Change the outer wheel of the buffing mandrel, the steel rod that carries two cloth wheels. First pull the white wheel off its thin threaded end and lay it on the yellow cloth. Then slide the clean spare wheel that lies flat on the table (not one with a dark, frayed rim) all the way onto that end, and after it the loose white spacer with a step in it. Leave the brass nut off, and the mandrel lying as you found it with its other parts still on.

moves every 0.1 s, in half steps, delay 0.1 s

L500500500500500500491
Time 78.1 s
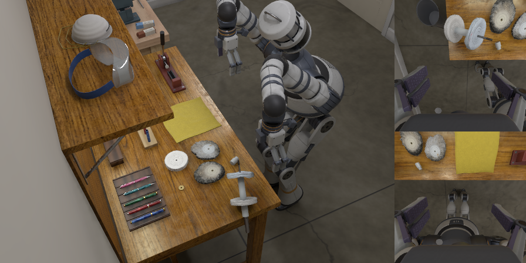C548 R521734551500600500460500592120e525705612 L550753451500600500460500592120e561711516

L498508489497502500500
L496520475493504500475
L489538453486508500500
L483550437481510499463
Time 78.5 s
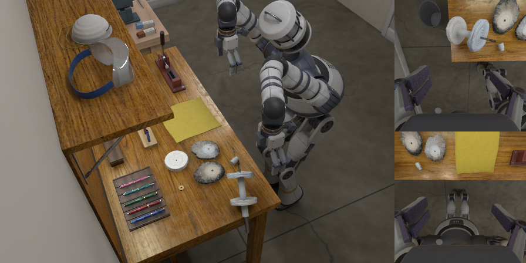C548 R521734551500600500460500592120e525705612 L549758445500600494464505593088e560713515

L477558425476512503500
L472558422473514503479
L469560419469516505500e479532485
L465564411464518509471e477536484
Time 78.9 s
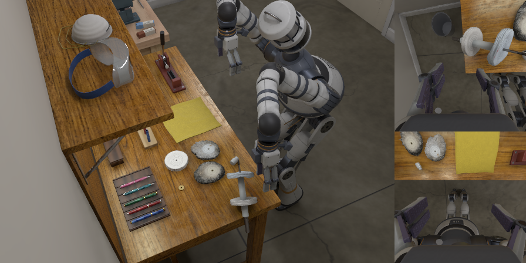C548 R521734551500600500460500592120e525705612 L544768432498598480471518594058e556718510

L465570404462520512500e479536481
L470572403462520512500
L481556426470514511500e502508477
L490530461e524474483
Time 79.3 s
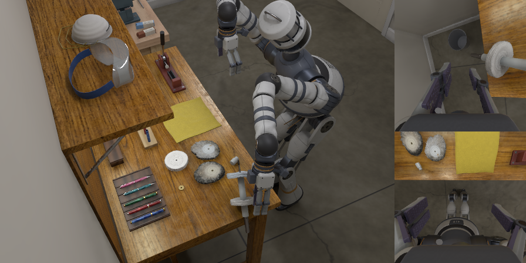C548 R521734551500600500460500592120e525705612 L539782414487590459481538591039e554724504

Le544448487
Le552442485
L499498502497502500500e553448481
Le552456475
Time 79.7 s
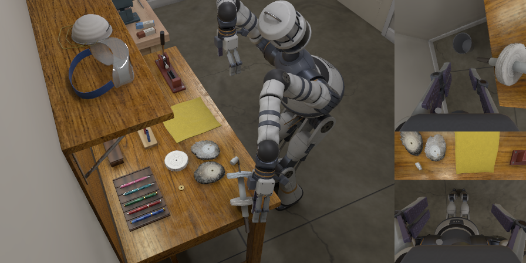C548 R521734551500600500460500592120e525705612 L539782413486590458481540590039e563714501

Le551464472
Le552470471
Le552474468
L498510486496502502495e544486462
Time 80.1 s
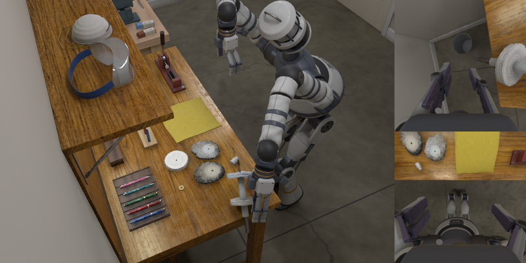C548 R521734551500600500460500592120e525705612 L538782413486589457481540590039e573708496

L492540455484510508500e530506450
L490570431475518514500
L491588425470522518500
L494586435472524519500
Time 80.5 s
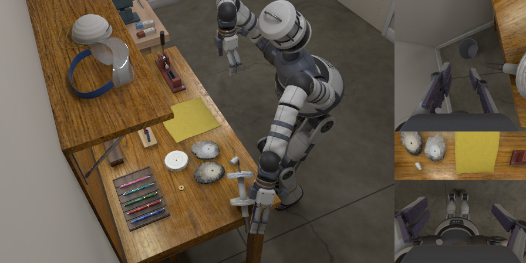C548 R521734551500600500460500592120e525705612 L536795401473580447487552585034e578712484

L496582451475526522500
L497576463478526524500
L499572477480528525500
L499566487482528526500
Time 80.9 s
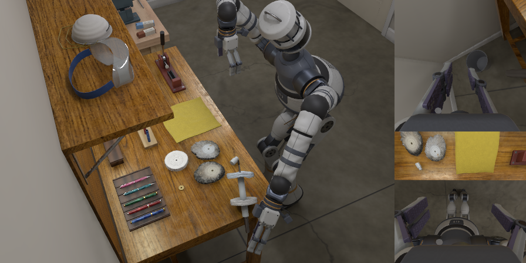C548 R521734551500600500460500592120e525705612 L535809395452567443493562578034e592722467

L500560500483530527500
L500552507486530527500
L501542516488532528500
L503532520488530528500
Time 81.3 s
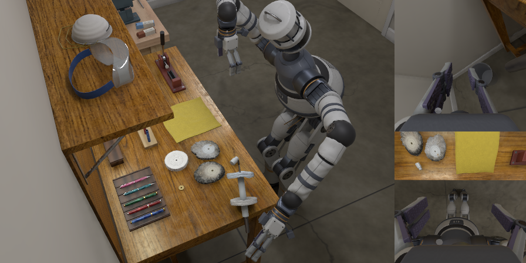C548 R521734551500600500460500592120e525705612 L534818396431551449496568573034e614741454

L507522525489528526500e611624488
Re501504496 L510516524491526523500e585602501
L512510525491524523500e557574509
L516504526490526525500
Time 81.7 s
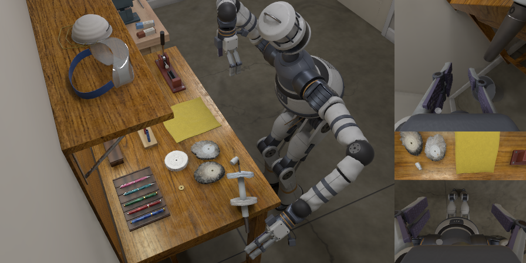C548 R521734551500600500460500592120e526705612 L535820400418537457497572569034e630760453

L517504539490530525500
L517502546491532523500
L521498549493534524500
L528494551492534526500
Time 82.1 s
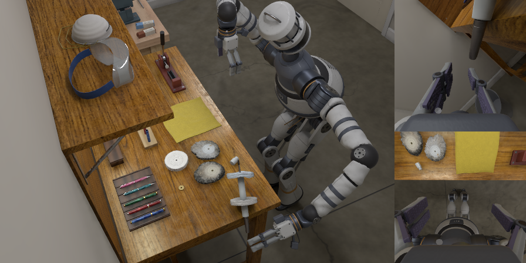C548 R521734551500600500460500592120e525705612 L539819408405518475497577564034e633764454

L530492551493534524500
L531492546493530520500
L525494534497522515500
L515500520499512509500
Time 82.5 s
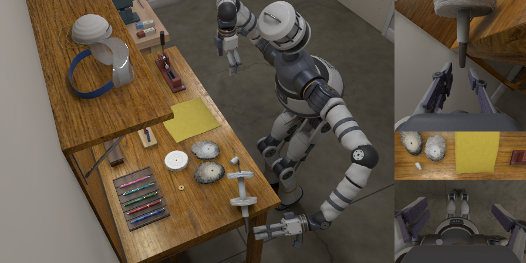C548 R521734551500600500460500592120e525705612 L543817416401506490499579562034e633765454

hold
hold
hold
L489500502498500499497
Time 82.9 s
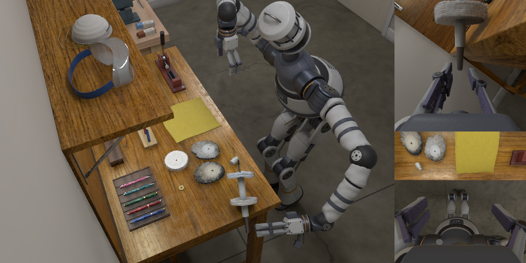C548 R521734551500600500460500592120e525705612 L544817417400504492498579561034e632765454

L476498503498500499494
L463496503
L459496503e469496495
L462498502
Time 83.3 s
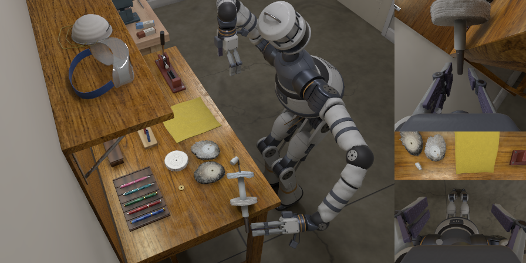C548 R521734551500600500460500592120e525705612 L538817417400504493499579561028e627763453

L472500502
L484502501
L493500500
hold
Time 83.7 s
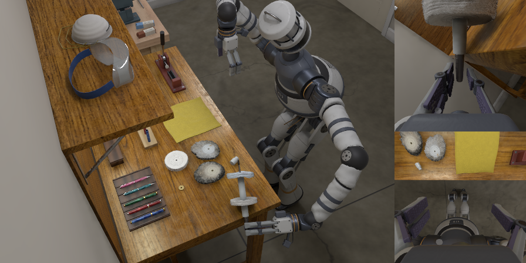C548 R521734551500600500460500592120e525705612 L534817418400504492499579561028e624763452

L500500500500500500473
hold
hold
hold
hold
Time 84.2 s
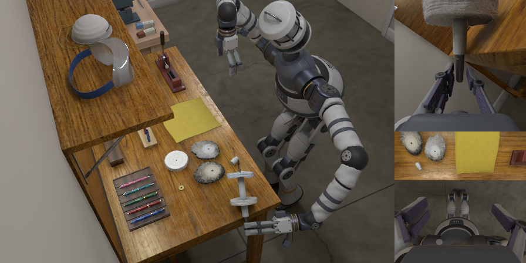C548 R521734551500600500460500592120e525705612 L534817418400504492499579561015e624763452

hold
hold
hold
R500506483493500500500 L500484500
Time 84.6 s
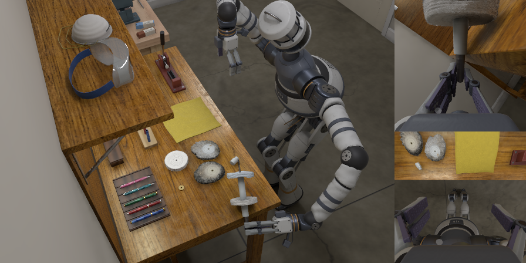C548 R521734551500600500460500592120e525705612 L534817418400504492499579561014e624763452

R499510460484500498500 L500464500
R499518436472500498500 L500432500
R499522421465500497500 L499414504
R499526411461500497500 L494402515e588542528
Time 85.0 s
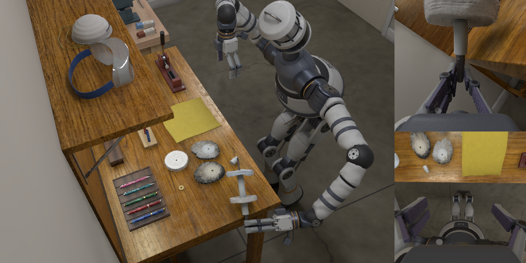C548 R520737540501599485460514591120e524706611 L534807418400506492500580560014e636764455

R498524408459500496500 L489408526
R497524407457500494500e471528496 L483434545
R498524408457500494500e468532497 L476462562
R497526407456500496500e469534495 L476484562
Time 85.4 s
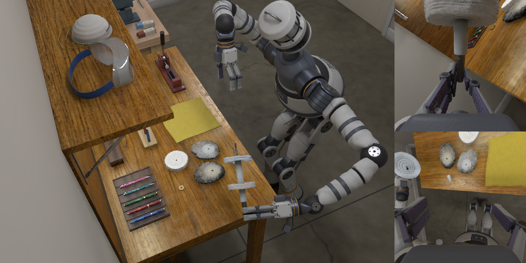C548 R520741525504593464461535585120e519711609 L531794424401506492499580560014e645770459

R498524408458500497500e473532493 L481494548e502504501
R497524410458500497500 L492500526
R498522408456500496500
R498526408457500494500
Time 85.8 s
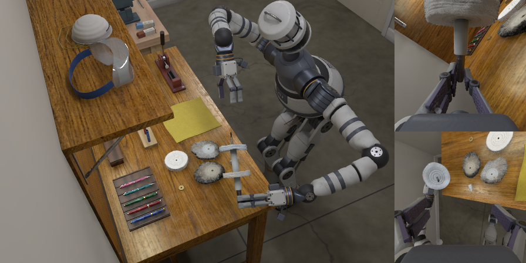C548 R520747505507578438463559571120e515717606 L528793432400505492499580560014e646771459

R498528406459500496500
R501532405465500497500
R502538411471500499500e491544450 L500500500503500502500
R503536429481500499500
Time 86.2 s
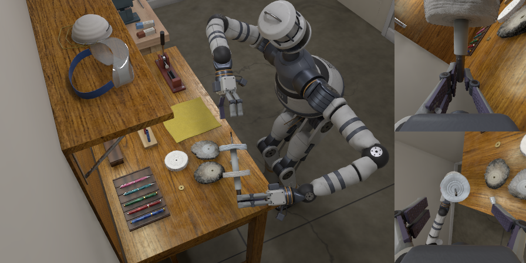C548 R520753487509563423464575556120e512725599 L528793432400504492499579561014e645771459

R503530451
R501516474
hold
hold
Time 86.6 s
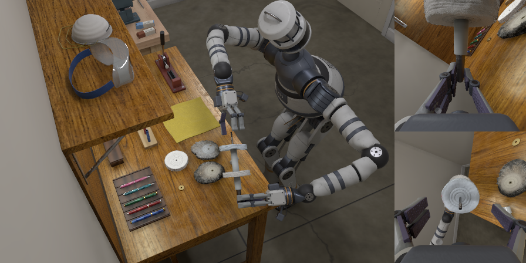C548 R521757480509560420464577553120e513728594 L528793432400504492498579561014e645771459

L499498502
hold
R501504496
R502512487
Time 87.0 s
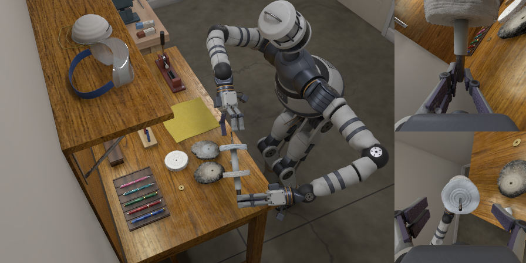C548 R520757480509559420464577553120e513728594 L528793432400504492498579561014e645771459

R504522473
R506530460
R506532457497502500500
R504528466
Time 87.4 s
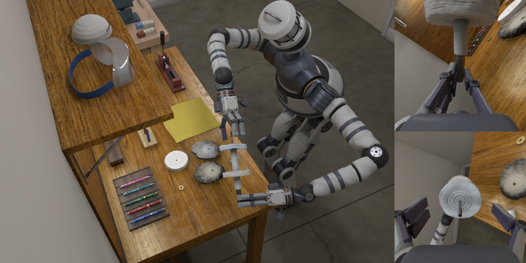C548 R521761475509559420464577553120e515732587 L528793432400504492498579561014e645771459

R502516480
R501508491500500500500
hold
hold
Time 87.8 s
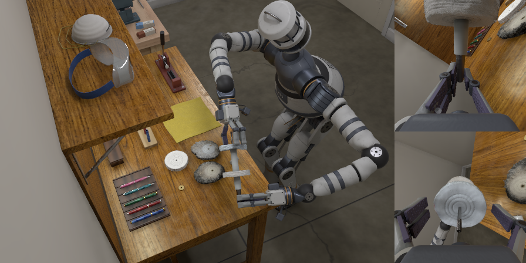C548 R522764471509559420465577553120e516733585 L528793432400504492498579561014e645771459

R500500500500500500474
hold
hold
hold
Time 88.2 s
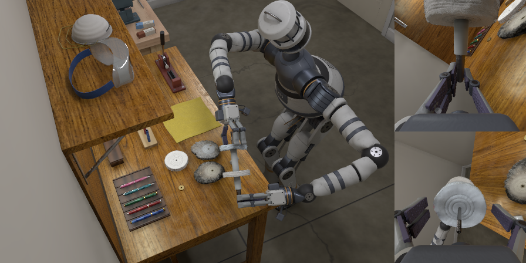C548 R522764471509559420465577553118e516733585 L528793432400504492498579561014e645771459

hold
hold
hold
hold
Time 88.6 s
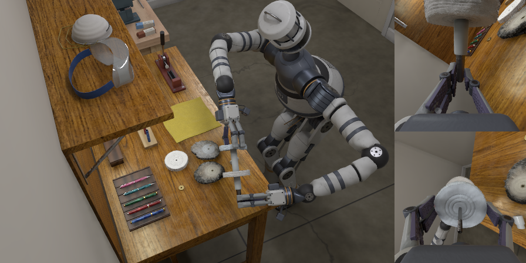C548 R522764471509559419465577553096e516733585 L528793432400504492498579561014e645771459

L500500500503500500500
hold
hold
hold
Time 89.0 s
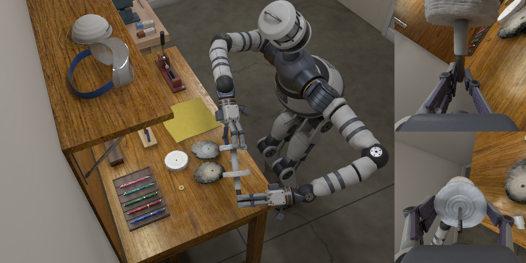C548 R522764471509559419465577553096e516733585 L528793432400504492499579561014e645771459

R500490514
R498480528
R496470541
R496468544
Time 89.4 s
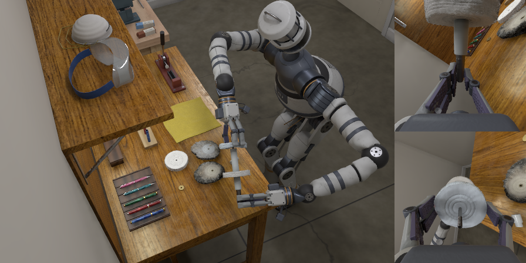C548 R521762474508559419465577553096e514730589 L528793432400504493499579561014e645770459

R497466547e485480546 L500498500
R495466545e486484544
R494470543e488486541
R497476535e493488531
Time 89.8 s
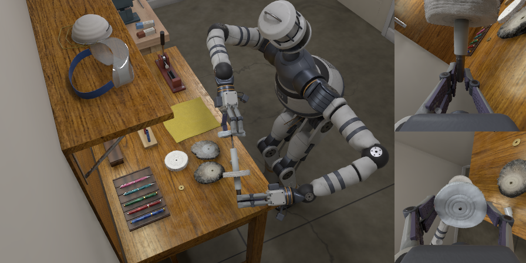C548 R520756483508558419465577552096e512726598 L528793432400504492499579561014e645771459

R499484522
hold
hold
hold
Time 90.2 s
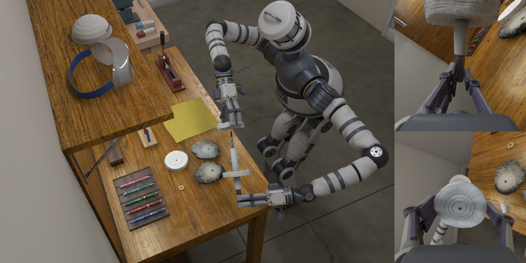C548 R520753487508559419465577553096e511725600 L528793432400504492499579562014e645771459

R490510515506498502500
R479522534514496505500
R460540560524492507500
R449550579531490507500
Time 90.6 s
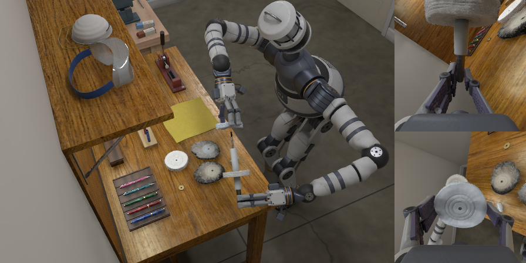C548 R517756491509563423462574556096e510726603 L528793432400504492499579562014e645771459

R441558591539490508500e480518532 L500500500500500500500
R439560594540490509500e483516527
R439562594542488510500e488512524 L500498500
R438564595542488510500e491510520
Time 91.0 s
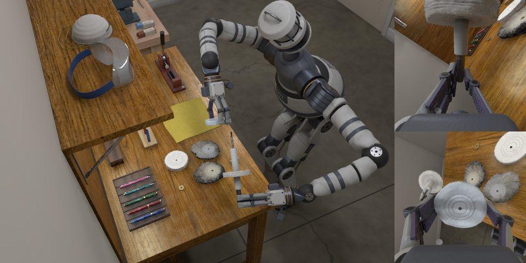C548 R506767508509580441454556569096e506729609 L528793432400504492499579561014e645770459

R438560595542490510500e491512516
R436562597542490510500
R436562597542490510500
R438560595540490509500
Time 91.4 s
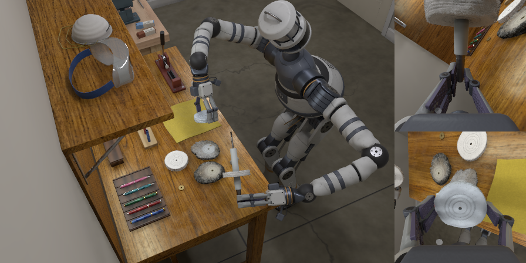C548 R494779526507593464446534577096e504731613 L528793432400505492499579561014e645771459

R438560595540490509500
R440560592539490510500e493514503
R448564581535490510500e490522503
R457568565529492508500
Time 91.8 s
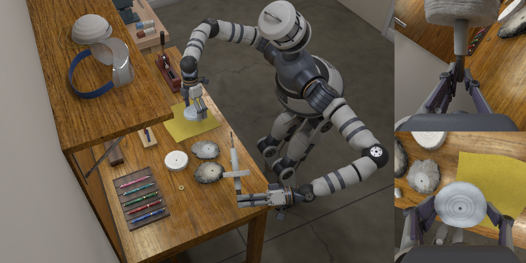C548 R482790544503599489439511578096e503734614 L528793432400505492499579561014e645771459

R473572542518496505500
R485572521510498502500
R497564508
R498550503502500501524
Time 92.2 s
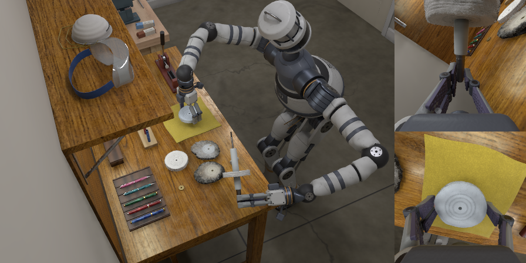C548 R478804551501600500436501577096e501739614 L528793432400505492499579561014e645770459

R500530500
hold
hold
hold
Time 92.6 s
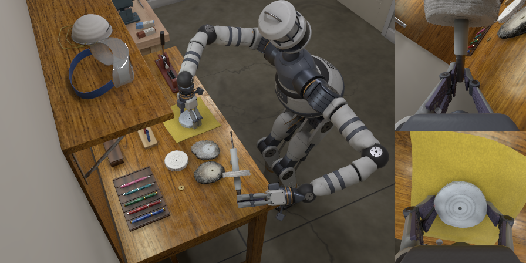C548 R477809551500600500436500577096e501740614 L528793432400504492499579561014e645770459

hold
hold
hold
hold
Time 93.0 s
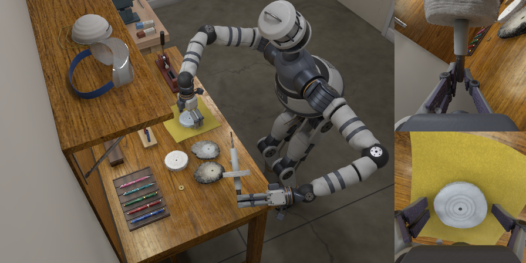C548 R477809551500600500436500577120e501741614 L528793432400504492499579561014e645770459

hold
R500480500
R500458497499500502500
R495434479497498505500e509478491
R491428454490496510500
